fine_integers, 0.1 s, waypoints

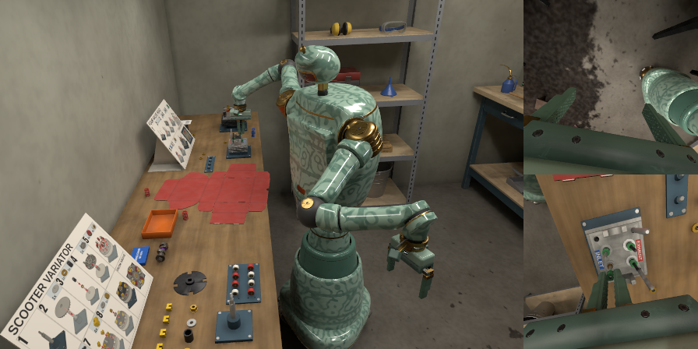R 129 -671 119, 2 -1 -100, 92 -39 2, 12. L 154 573 83, 0 0 -100, 0 -100 0, 110. Base. Camera 830 1114 832, -37 -81 -46, -90 43 -4
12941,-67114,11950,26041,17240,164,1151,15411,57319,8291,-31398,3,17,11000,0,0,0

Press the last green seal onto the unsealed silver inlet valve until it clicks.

12967,-67116,10329,26041,17237,161,26,15486,57348,8346,-31400,5,18,11000,28,62,3
